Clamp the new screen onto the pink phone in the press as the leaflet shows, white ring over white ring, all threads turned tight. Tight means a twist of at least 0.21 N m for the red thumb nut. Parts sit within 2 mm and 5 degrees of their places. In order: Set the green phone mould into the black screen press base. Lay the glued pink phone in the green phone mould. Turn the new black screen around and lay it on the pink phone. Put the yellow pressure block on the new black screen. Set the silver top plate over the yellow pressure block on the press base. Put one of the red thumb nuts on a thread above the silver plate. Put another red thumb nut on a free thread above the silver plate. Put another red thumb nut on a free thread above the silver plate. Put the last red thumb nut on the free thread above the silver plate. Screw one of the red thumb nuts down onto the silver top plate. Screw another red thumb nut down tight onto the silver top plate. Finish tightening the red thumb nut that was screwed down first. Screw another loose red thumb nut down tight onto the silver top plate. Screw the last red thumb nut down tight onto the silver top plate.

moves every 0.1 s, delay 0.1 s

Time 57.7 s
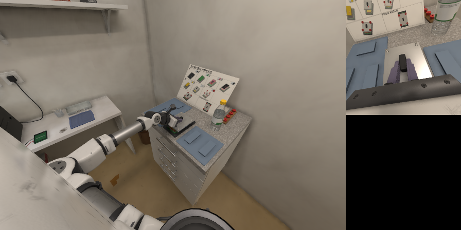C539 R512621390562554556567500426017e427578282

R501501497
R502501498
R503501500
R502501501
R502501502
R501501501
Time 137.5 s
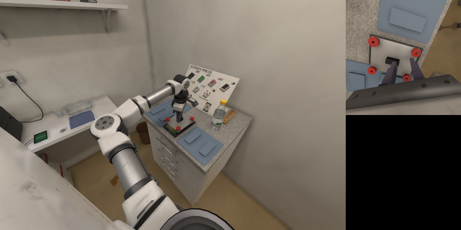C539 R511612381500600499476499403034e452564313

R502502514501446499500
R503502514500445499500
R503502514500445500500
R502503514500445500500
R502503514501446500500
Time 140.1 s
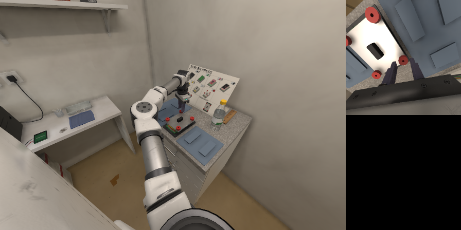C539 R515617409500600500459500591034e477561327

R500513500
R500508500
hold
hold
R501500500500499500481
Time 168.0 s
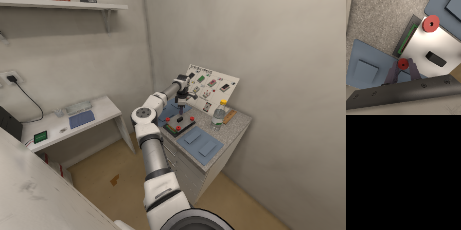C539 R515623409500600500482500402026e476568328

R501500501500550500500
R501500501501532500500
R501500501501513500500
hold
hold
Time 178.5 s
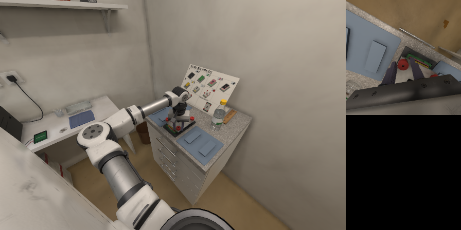C539 R509623370500600500401500513035e444568307

R500494500
R500489500500499500500
R500489500500493500500
R500492500500485500500
R502492502500471500500
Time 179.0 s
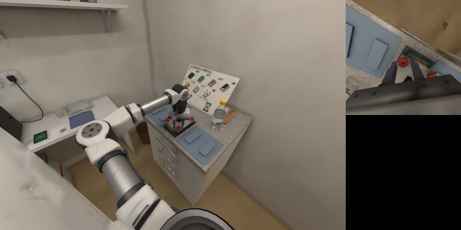C539 R509619370500600500400500506035e445566307

R504491503500459500500
R506492505500451499500
R507494507500447499500e507495506
R508496508500446500500
R509498508500446500500
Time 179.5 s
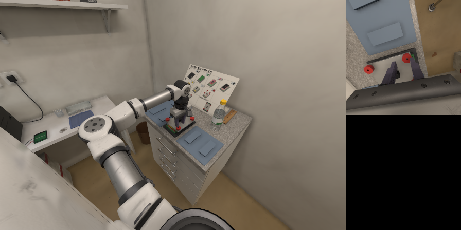C539 R512615372500600500427500431035e447562308

R509499508500446500500
R510500508500446499500
R509500509501445499500
R509500509501446500500
R509500508500446500500
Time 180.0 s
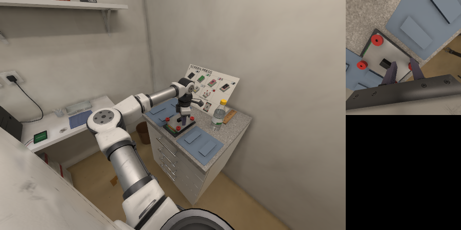C539 R517615377500600500519500402035e452558312

R510501508500446500500
R509501509500446499500
R509502509500446499500
R509501508500445500500
R510501508500446500500
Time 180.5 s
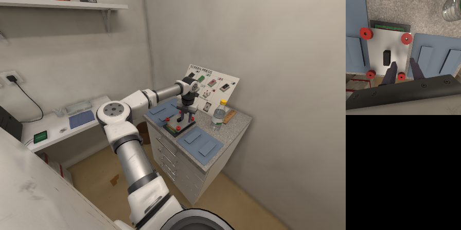C539 R521616381500600499592499462035e458554316

R509501508501446500500
R509502508501446500500
R509501509500446500500
R510501509500446500500
R509501509500446500500
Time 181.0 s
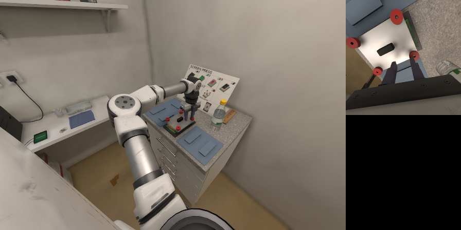C539 R526616386500600500582500557035e465550319

R509501508501446499500
R509500507501448499500e511495504
R508499507500452500500e512497505
R506500505500464500500
R504500504500478500500
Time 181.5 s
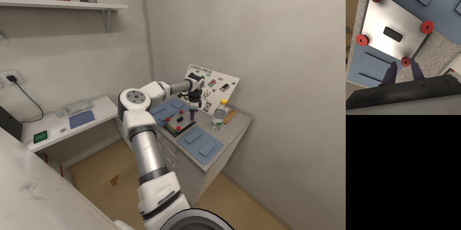C539 R531617390500600500504500600035e472547322

R502500502500489500500
R501500501500495500500
R500500500
hold
hold
hold
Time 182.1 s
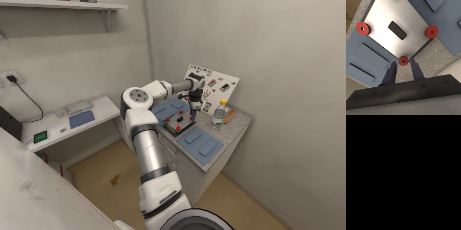C539 R532617390500600500488500599035e474546322

R500505500500499500500
R501510500500498500500
R501513500500497500500
R501512500
R500508500500499500500
hold
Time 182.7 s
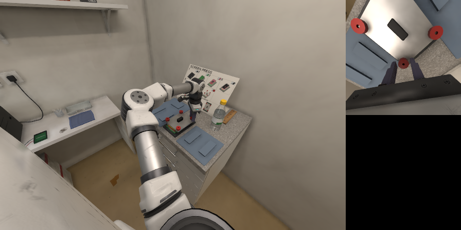C539 R532621390500600500485500599035e474548323

hold
R500500500500500500481
hold
hold
hold
hold
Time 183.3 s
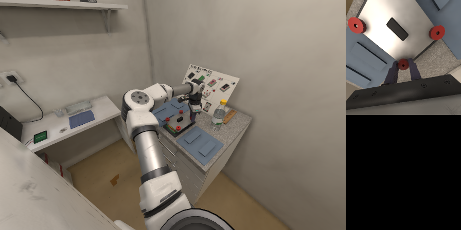C539 R532622390500600500485500599026e474549323

hold
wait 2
R500500499500523500500
R500500499500546500500
R500500499500556500500
R500500500500557500500
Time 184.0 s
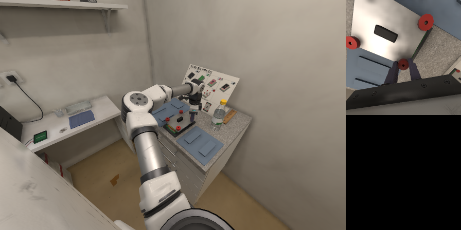C539 R532622390500600500527500596026e473550323

R500500500500558501500
R500500500500558501500
R500500499500557500500
R500500499500556500500
R500500500500556501500
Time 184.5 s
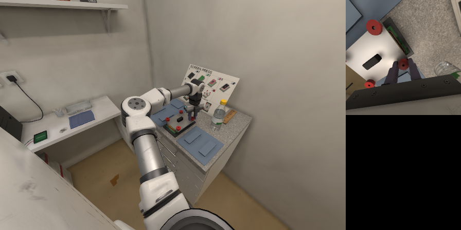C539 R532622390500600500597500525026e471555324

R500500500500557501500
R500500500500557501500
R500500500500557501500
R500500500500557501500
R500500500500557501500
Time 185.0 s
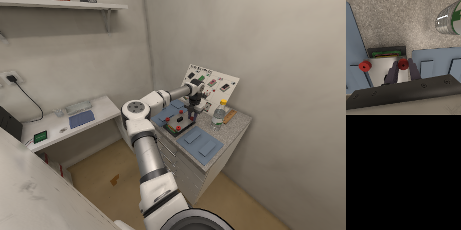C539 R532622390500600500570500429026e471559324

R500500500500557501500
R500500500500557500500
R500500500500557500500
R500500500500556500500
R500500500500556500500
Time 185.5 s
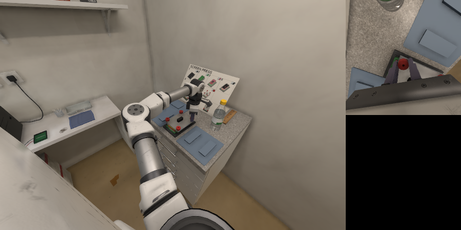C539 R532622390500600500474500403026e470562325

R500500500500557500500
R500500500500557500500
R500500500501557501500
R500500500501557501500
R500500500500557501500
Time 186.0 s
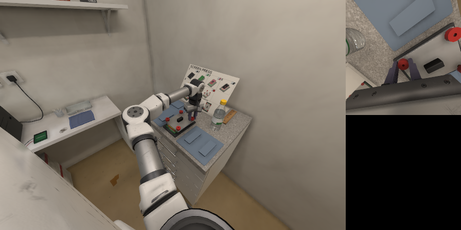C539 R532622390500600500403500474026e470564325

R500500500500557501500
R500500500500553501510
R500500500500535501506
R500500500500512501500
R500500500500482500500
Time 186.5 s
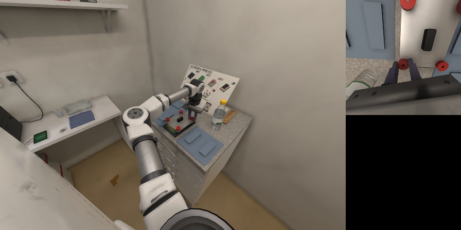C539 R532622390500600500415500553026e470566325

R500500500500457500500
R499499500500446500500
R500500500500444500500
R500500500500443500500
R500500500500443500500
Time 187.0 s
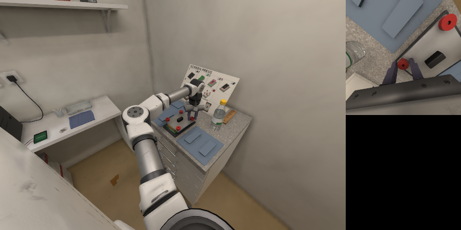C539 R532622390500600500403500475032e470564325

R500500500500443500500
R500500500500443499500
R500500500500443499500e500498500
R500500500500443500500
R500500500500443500500
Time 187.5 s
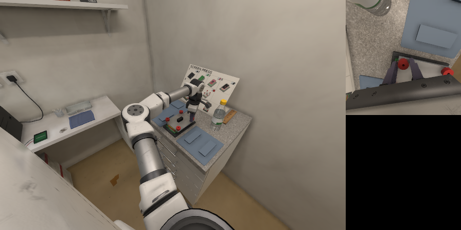C539 R532622390500600500473500404032e470562325

R500500500500444500500
R500500500500444499500
R500500500500443499500
R500500500500443500500
R500500500500443500500
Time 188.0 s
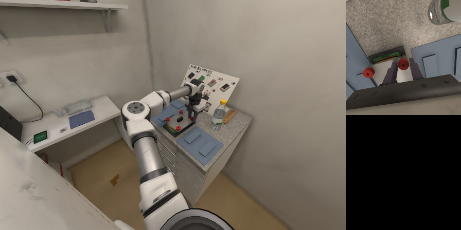C539 R532622391500600500570500428032e471559324

R500500500500443500500
R500500500500443500500
R500500500500444500500
R500500500500444500500
R500499500501443500500e500494498
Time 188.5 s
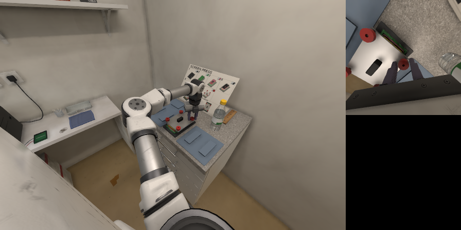C539 R532622391500600500597500524032e472556324

R500500500500443499500
R500500500500443499500
R500500500500443500500
R501500500500443500500
R500500500500447500484
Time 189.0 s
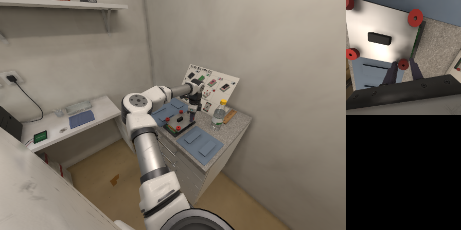C539 R532622391500600500528500596032e473552323

R500500500500465500500
R500500500500484500500
hold
hold
hold
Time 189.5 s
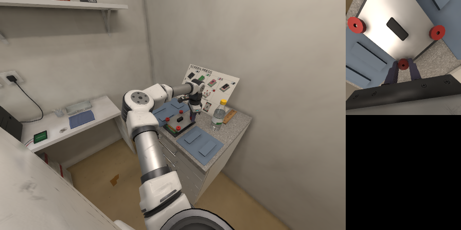C539 R532622391500600500485500599026e474549323

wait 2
R500500500500523500500
R500500500500546500500
R500500500500556500500
R500500500500557500500
R500500500500557501500
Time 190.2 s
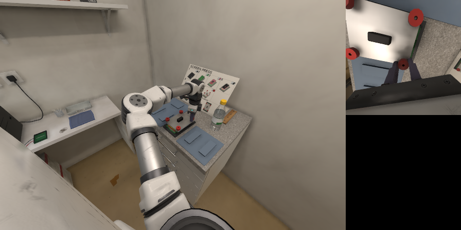C539 R532622390500600500547500588026e473551323

R500500500500557501500
R500500500500557500500
R500500500500557500500
R500500500500556501500
R500500500500556501500
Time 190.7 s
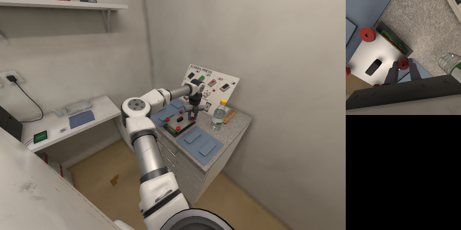C539 R532622390500600500600500504026e471556324

R500500500500557501500
R500500500500557500500
R500500500500557501500
R500500500500557501500
R500500500500557501500
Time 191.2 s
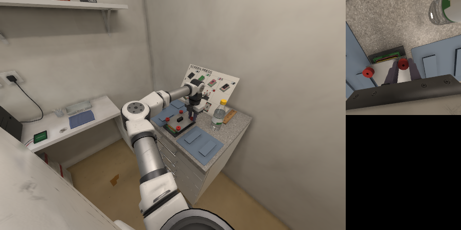C539 R532622390500600500554500416026e471559324

R500500500500557500500
R500500500500557500500
R500500500500557501500
R500500500500557501500
R500500500500556500500
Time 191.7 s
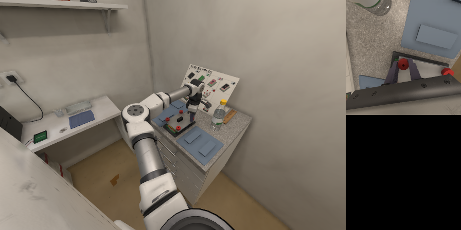C539 R532622390500600500454500411026e470562325

R500500500500556500500
R500500500500557500500
R500500500500557501500
R500500500500557501500
R500500500500557501500
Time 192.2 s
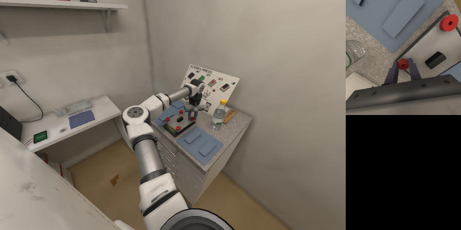C539 R532622391500600500400500494026e470565325

R500500500500553501510
R500500500500536501506
R500500500500513500500
R500500500500482500500
R500500500500457500500
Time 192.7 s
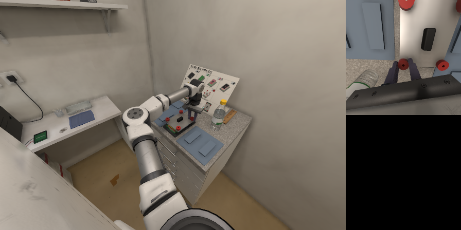C539 R532622391501600500414500551026e470566325

R500500500500445500500
R500500500500443500500
R500500500500443500500
R500500500500443500500
R500500500500443499500
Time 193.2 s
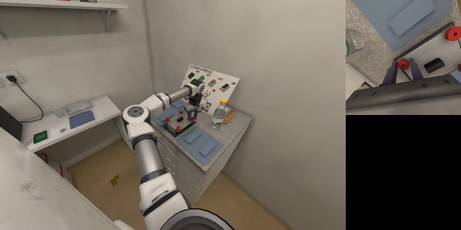C539 R532622391500600500410500455032e470564325

R500500500500443499500e500499500
R500500500500443499500
R500500500500443500500
R500500500500443500500
R500500500500444500500
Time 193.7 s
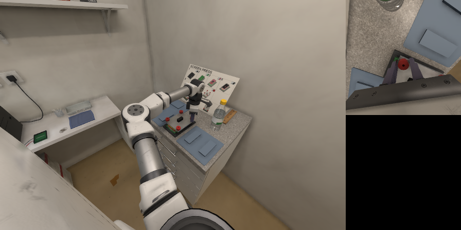C539 R532622391500600500494500400032e470562325

R500500500500444499500
R500500500500443499500
R500500500500443500500
R500500500500443500500
R500500500500443500500
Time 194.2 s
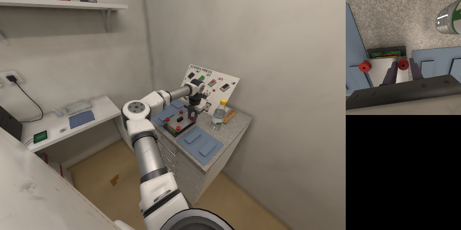C539 R532622391500600500583500444032e471559325

R499500500500443500500
R500499500500444499500
R500500500500444499500
R500500500500443500500
R501500500500443500500e502493499
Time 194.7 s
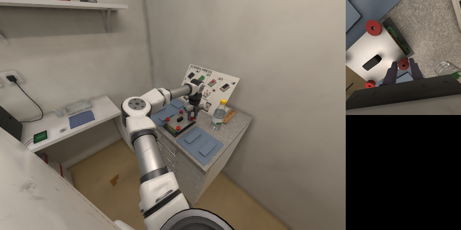C539 R532622391500600500590500543032e472555324

R500500500500443500500
R500500500500443500500
R500500500500443500500
R500500500500447500484
R500500500500465500500
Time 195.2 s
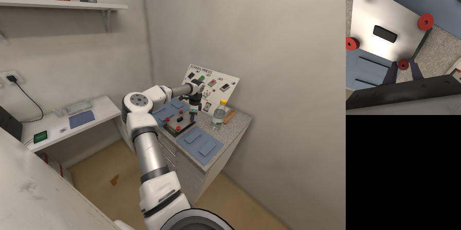C539 R532622391500600500508500600032e473551323

R500500500500484500500
hold
hold
hold
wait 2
R500500500500523500500
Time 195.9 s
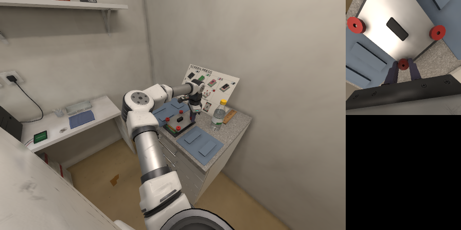C539 R532622391500600500485500599026e474549323

R500500500500546500500
R500500500500556500500
R500500500500557500500
R500500500500557500500
R500500500500557501500
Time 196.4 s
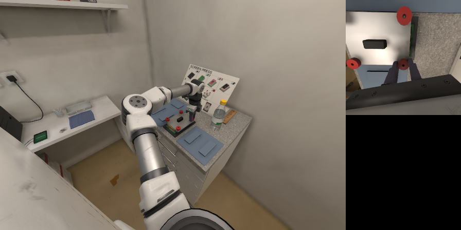C539 R532623390500600500564500577026e472553324

R500500500500557501500
R500500500500557500500
R500500500500556500500
R500500500500556501500
R500500500500557501500
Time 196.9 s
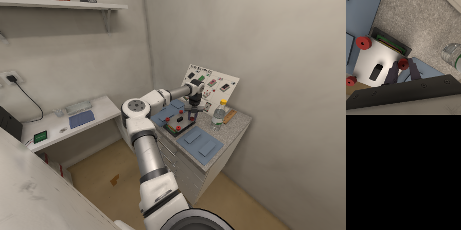C539 R532623390500600500599500484026e471557324

R500500500500557501500
R500500500500557501500
R500500500500557501500
R500500500500557500500
R500500500500557500500
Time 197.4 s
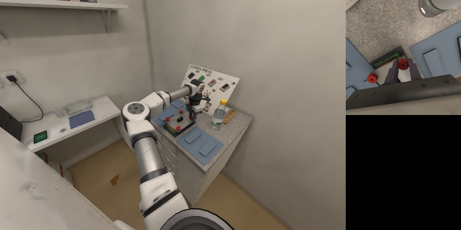C539 R532623390500600500535500406026e471560325

R500500500500557500500
R500500500500557500500
R500500500501557501500
R500500500501556501500
R500500500500556500500
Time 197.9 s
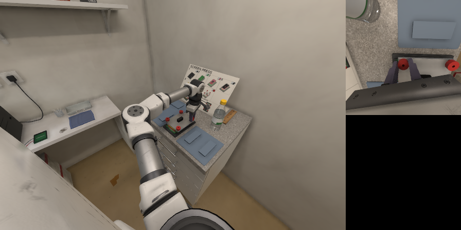C539 R532623390500600500429500429026e470563325

R500500500500557500500
R500500500500557500500
R500500500500557501500
R500500500500557501500
R500500500500553501510
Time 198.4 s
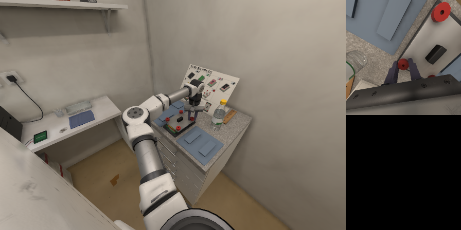C539 R532623390500600500401500515026e470565325

R500500500500536501505
R500500500500513501500
R500499500500482500500
R500499500500457500500
R500500500500445500500
